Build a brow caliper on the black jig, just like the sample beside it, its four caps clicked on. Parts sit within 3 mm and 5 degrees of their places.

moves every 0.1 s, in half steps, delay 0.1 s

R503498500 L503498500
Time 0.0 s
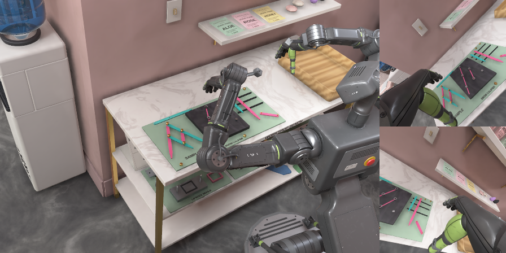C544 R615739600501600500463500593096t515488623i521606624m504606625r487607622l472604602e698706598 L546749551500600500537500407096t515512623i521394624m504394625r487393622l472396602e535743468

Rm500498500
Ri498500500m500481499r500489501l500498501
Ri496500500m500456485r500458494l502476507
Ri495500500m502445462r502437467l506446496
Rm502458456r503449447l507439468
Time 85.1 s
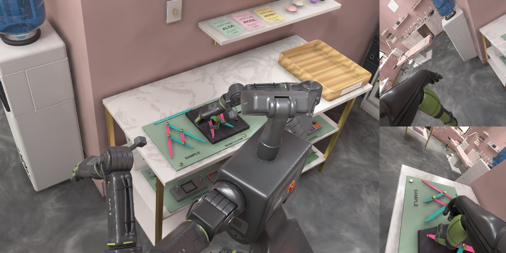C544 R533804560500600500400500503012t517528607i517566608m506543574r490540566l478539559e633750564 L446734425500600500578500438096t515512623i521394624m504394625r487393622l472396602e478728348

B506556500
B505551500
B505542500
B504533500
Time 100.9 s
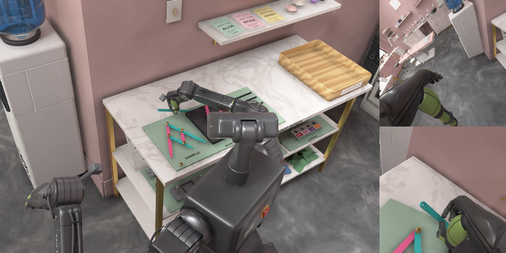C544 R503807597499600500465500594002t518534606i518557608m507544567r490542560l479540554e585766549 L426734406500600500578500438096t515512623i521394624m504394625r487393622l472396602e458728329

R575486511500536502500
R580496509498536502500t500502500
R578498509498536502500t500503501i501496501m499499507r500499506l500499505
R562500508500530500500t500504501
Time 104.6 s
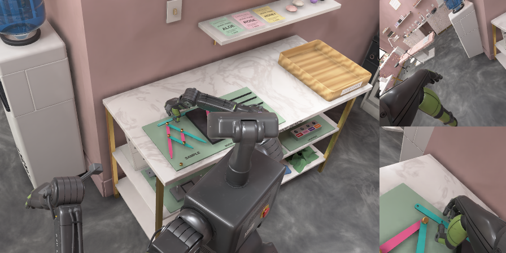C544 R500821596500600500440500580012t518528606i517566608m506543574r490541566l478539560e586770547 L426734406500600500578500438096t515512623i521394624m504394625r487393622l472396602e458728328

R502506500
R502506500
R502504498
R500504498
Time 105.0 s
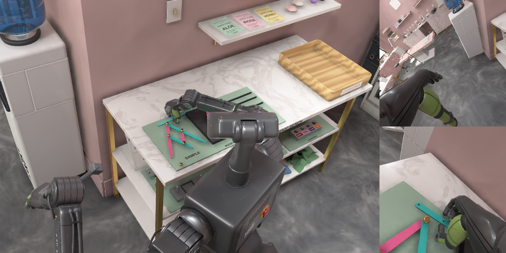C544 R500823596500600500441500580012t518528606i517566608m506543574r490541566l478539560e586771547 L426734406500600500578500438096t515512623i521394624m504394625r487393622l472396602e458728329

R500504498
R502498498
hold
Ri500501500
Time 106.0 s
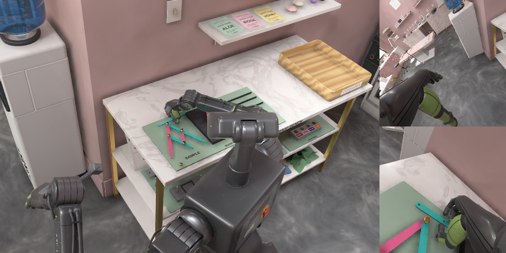C544 R500823596500600500441500580008t518531606i518564608m506543574r490541566l478539560e585771547 L426734406500600500578500438096t515512623i521394624m504394625r487393622l472396602e458728328

Ri501495500
Rt500501500i501495500
Rt500501500i501495500
Rt500502500i500495500
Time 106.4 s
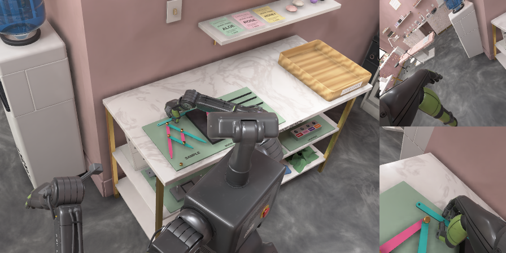C544 R500823596500600500441500580003t518533606i519559608m506543574r490541566l478539560e585771547 L426734406500600500578500438096t515512623i521394624m504394625r487393622l472396602e458728328

Ri500495500
R502500498t500501499i500499499
Rt501502498i501498498m500500497r500500498l501500497
Rt501503498i501497497r500500497
R502502500t500503499m500500497
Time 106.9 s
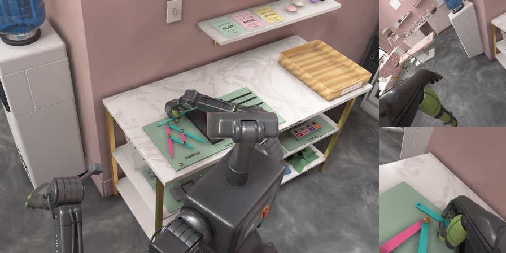C544 R500823596500600500441500580002t518533606i519558608m506543572r490541564l479539558e586771547 L426734406500600500578500438096t515512623i521394624m504394625r487393622l472396602e458728329

Ri500496499m500500497r499500497l500500498
Rl500501498
Rt500502499m500501498r500501498
Rt500503499
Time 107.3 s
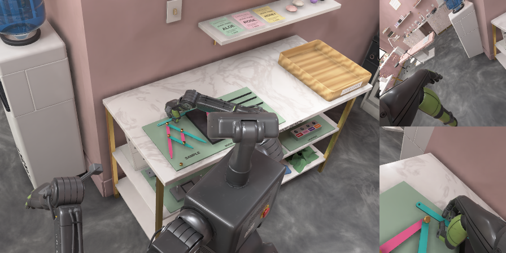C544 R500823596500600500440500580002t518533606i518558608m506544568r490541561l479540555e586771547 L426734405500600500578500438096t515512623i521394624m504394625r487393622l472396602e458728328

Ri501496498m500501498r500501499l500500499
Ri501495498r500501498
Rt500504498m500500498l500501498
Rm500500498r500500498
R502496500
R502492500
R500484500
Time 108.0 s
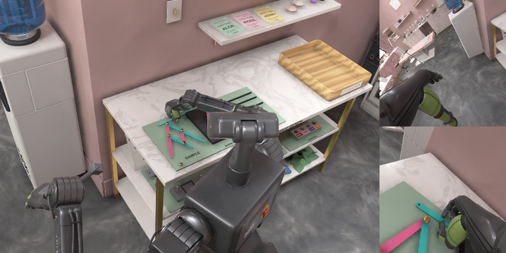C544 R500822596500600500441500580002t518534606i519557608m506544565r490542558l478541553e586771547 L426734406500600500578500438096t515512623i521394624m504394625r487393622l472396602e458728328

R500478500t500502499i500497498
R500474500m500500501r500500501l501499501
R500472500m500500502r500500502
R500474500l500499502
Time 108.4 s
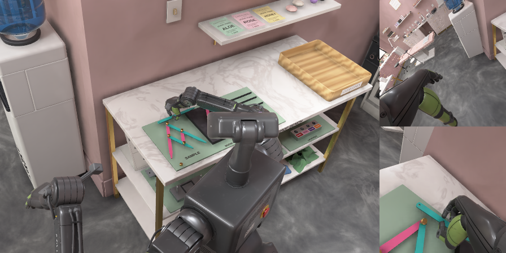C544 R500818596500600500441500580002t517533607i518557608m506544566r490542559l479540553e586769547 L426734406500600500578500438096t515512623i521394624m504394625r487393622l472396602e458728329

R500476502
hold
R502494500
R502498498
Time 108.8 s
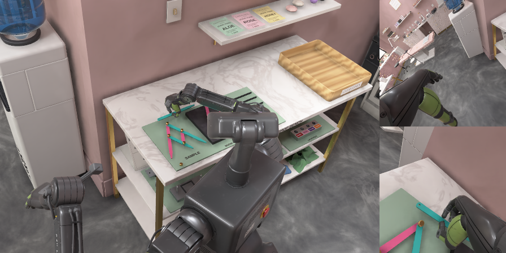C544 R500815596500600500440500580002t517533607i518557608m506544567r490542560l478540555e586768548 L426734406500600500578500438096t515512623i521394624m504394625r487393622l472396602e458728328

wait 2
R502492500
R502484500
R504466500500502500500
R510452501500506500500
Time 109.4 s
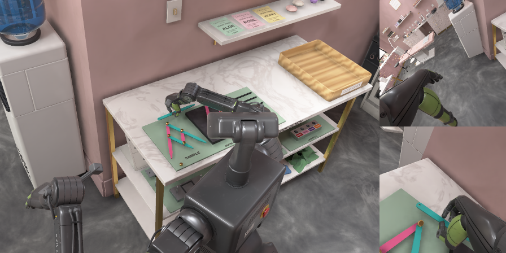C544 R500813596500600500441500580002t517533607i518557608m506544567r490542560l478540555e586767548 L426734406500600500578500438096t515512623i521394624m504394625r487393622l472396602e458728328

R526450502500516500500
R540462505500524498500
R548478505502528498500
R550490505502530498500
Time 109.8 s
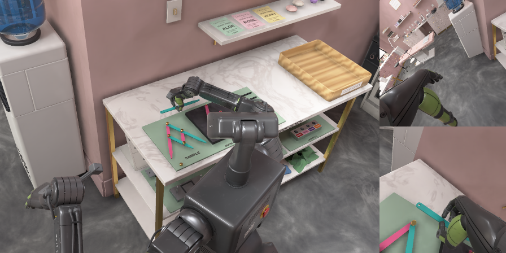C544 R506804597501600500452500588002t517533607i518557608m506544567r490542560l478540555e590764549 L426734406500600500578500438096t515512623i521394624m504394625r487393622l472396602e458728328

R550496507500530498500
R550498507500530498500
R550498505500528498500
R550498505500528498500
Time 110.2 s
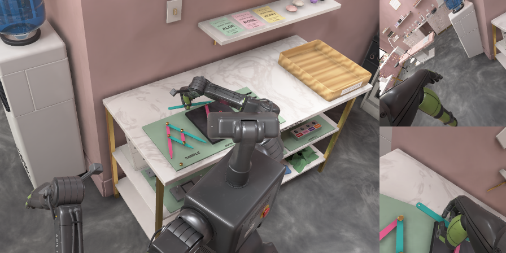C544 R517803599502600501473500596002t517533607i518557608m506544567r490542560l478540555e595763548 L426734406500600500578500438096t515512623i521394624m504394625r487393622l472396602e458728328

R552498507500530498500
R552498507500530498500
R550498507500530496500
R548498505500528496500
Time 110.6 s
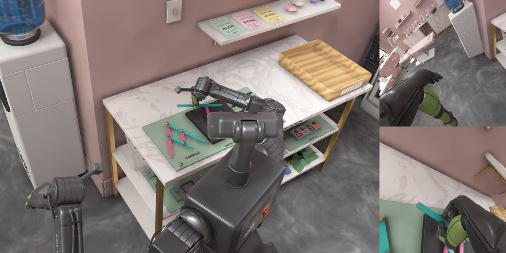C544 R528803601503600500494500600002t517533607i518557608m506544567r490542560l478540555e599761547 L426734406500600500578500438096t515512623i521394624m504394625r487393622l472396602e458728329

R550498507500528498500
R550498507500530498500
R550498505498530498500e514486499
R550498507498530498500
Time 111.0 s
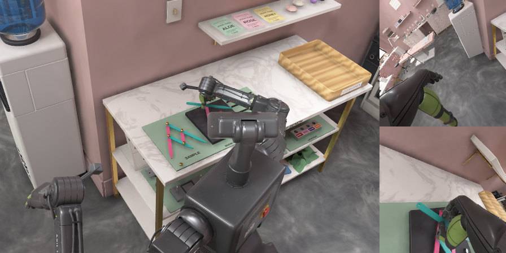C544 R538803602505600499516500599002t517533607i518557608m506544567r490542560l478540555e603759547 L426734406500600500578500438096t515512623i521394624m504394625r487393622l472396602e458728328

R550498507500528498500
R550500505500528498500
R550502505498530496500
R548504507498530498500
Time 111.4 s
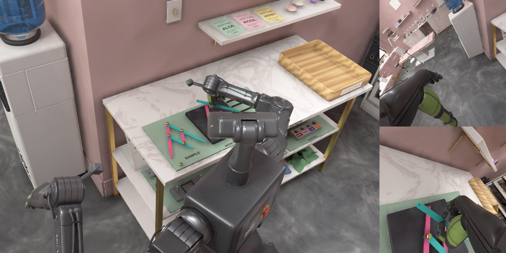C544 R549804604506600498537500593002t517533607i518557608m506544567r490542560l478540555e606757546 L426734406500600500578500438096t515512623i521394624m504394625r487393622l472396602e458728328

R540516507500526498500
R532524504500520498500
R516522501500512498500
R504512500
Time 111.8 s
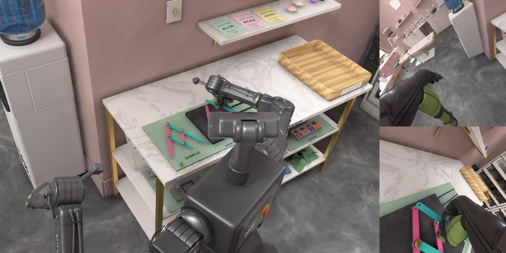C544 R556807605507600496552500585002t517533607i518557608m506544567r490542560l478540555e606758546 L426734406500600500578500438096t515512623i521394624m504394625r487393622l472396602e458728328

R500506500500502500500
hold
hold
hold
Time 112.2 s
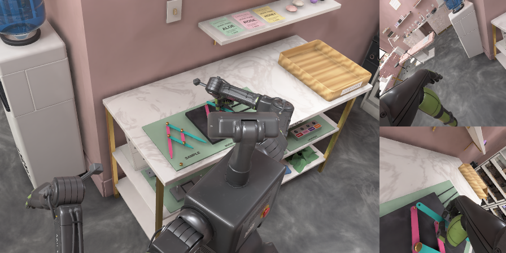C544 R557809605507600496554500584002t517533607i518557608m506544567r490542560l478540555e606758546 L426734406500600500578500438096t515512623i521394624m504394625r487393622l472396602e458728328

hold
hold
R498498498
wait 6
R498500500502498502500
R498504500502494504500
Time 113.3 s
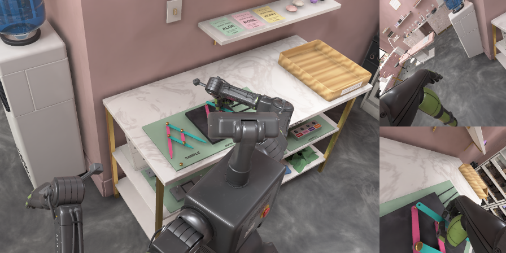C544 R556809605506600496554500584002t517533607i518557608m506544567r490542560l478540555e606759546 L426734406500600500578500438096t515512623i521394624m504394625r487393622l472396602e458728328

R498504500502494504500
R500504500504494504500
hold
R500500498
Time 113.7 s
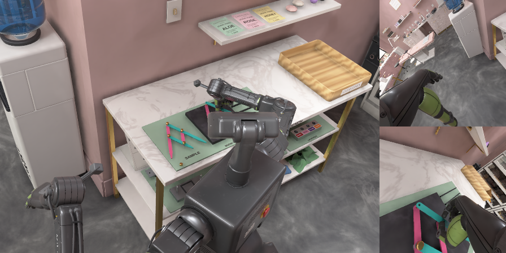C544 R556811605504600498550500586002t517533607i518557608m506544567r490542560l478540555e608758545 L426734406500600500578500438096t515512623i521394624m504394625r487393622l472396602e458728328

R498498498500500502500
hold
hold
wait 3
R502500500498502498500
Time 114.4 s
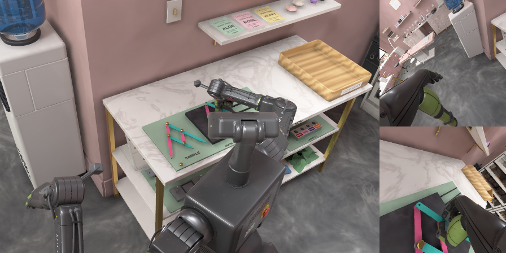C544 R556811605503600498550500586002t517533607i518557608m506544567r490542560l478540555e608758545 L426734406500600500578500438096t515512623i521394624m504394625r487393622l472396602e458728328

R502504502496504494500
R500506500496504494500
R500506500
R502506500
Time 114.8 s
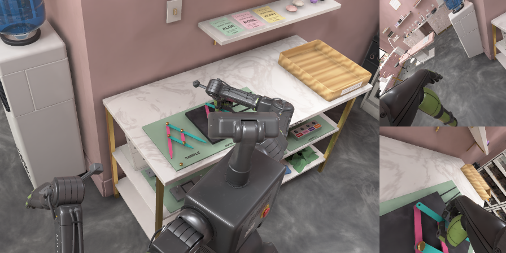C544 R556812605506600496552500585002t517533607i518557608m506544567r490542560l478540555e606759546 L426734406500600500578500438096t515512623i521394624m504394625r487393622l472396602e458728328

R500508498
R500498498
hold
hold
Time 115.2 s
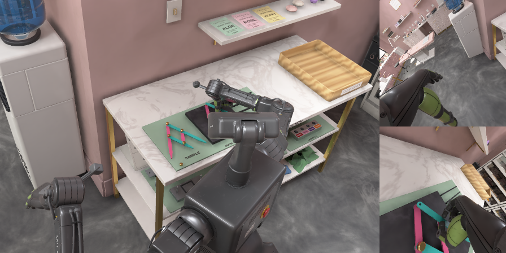C544 R556812605506600496552500585002t517534606i518558608m506544567r490542560l478540555e606759546 L426734405500600500578500438096t515512623i521394624m504394625r487393622l472396602e458728328

hold
hold
hold
hold
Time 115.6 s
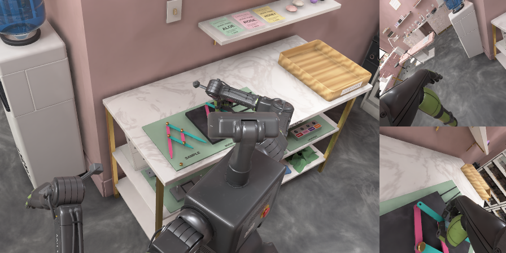C544 R556812605506600496552500585002t517534606i518558608m506544567r490542560l478540555e606759546 L426734406500600500578500438096t515512623i521394624m504394625r487393622l472396602e458728328

R500492498
R500488498
R500488500500500498500
R498494500498500496500
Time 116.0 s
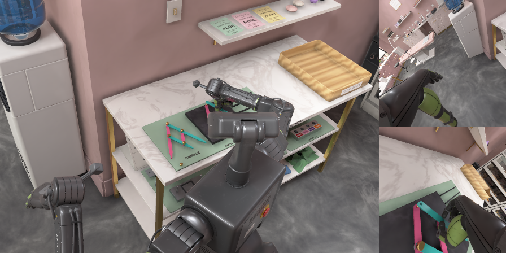C544 R556811605507600496552500585002t517534606i518557608m506544567r490542560l478540555e606759546 L426734406500600500578500438096t515512623i521394624m504394625r487393622l472396602e458728328

R498498498496498496500
R498498498498498496500
R500498498
hold
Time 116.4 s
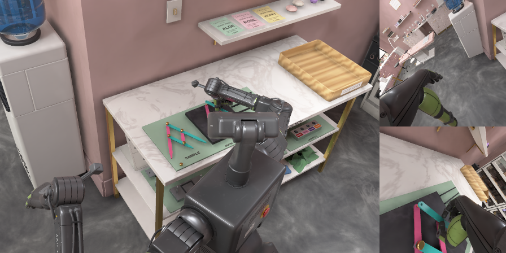C544 R556810605510599495551500586002t517534606i518557608m506544567r490542560l478540555e605760546 L426734406500600500578500438096t515512623i521394624m504394625r487393622l472396602e458728328

hold
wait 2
Rt499503498i500497499m500500501
hold
hold
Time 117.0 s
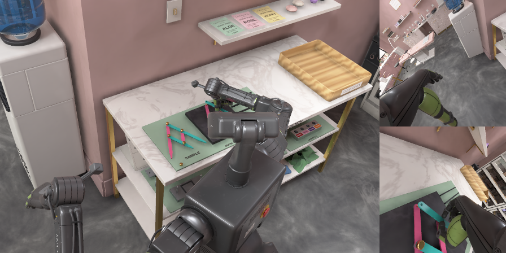C544 R556810605510599495551500586002t517534606i518558608m506544568r490542560l478540555e605760546 L426734406500600500578500438096t515512623i521394624m504394625r487393622l472396602e458728328

R500498500498500498500
R500496500496500494500i501496498m500500499l501501499
R498496500495502492500
R498496502495502492500t501502499r500500499
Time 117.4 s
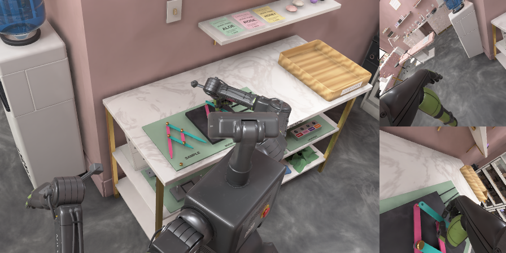C544 R556810605513599492552500586002t517534606i518558609m506544567r490542560l479541554e603760547 L426734406500600500578500438096t515512623i521394624m504394625r487393622l472396602e458728328

R498498502495500492500
R500496500496500494500
R500496498498500496500
hold
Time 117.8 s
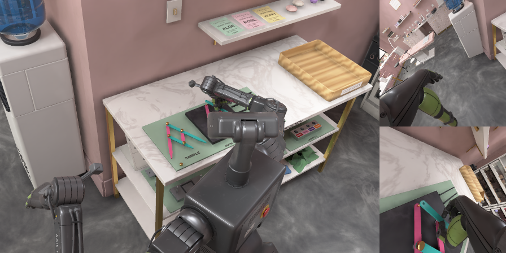C544 R556810605518598489552500585002t517534606i519558608m506544567r490542559l479541554e600761547 L426734406500600500578500438096t515512623i521394624m504394625r487393622l472396602e458728328

R500498500t500503499
hold
Rm500500499
Rr499500499l500500499
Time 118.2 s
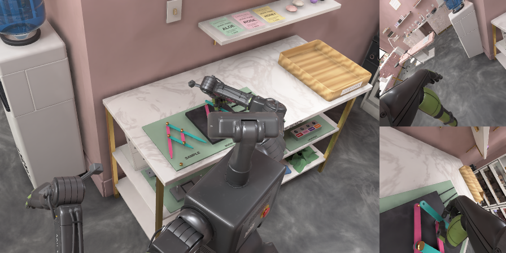C544 R556810605518598489552500585002t517534606i519557608m506544567r490542559l479541554e599761547 L426734406500600500578500438096t515512623i521394624m504394625r487393622l472396602e458728328

hold
hold
R502500498500502500500i501496497m500500499
R504504498500506500500r500501499
R504508498500506500500t500504498i501495498
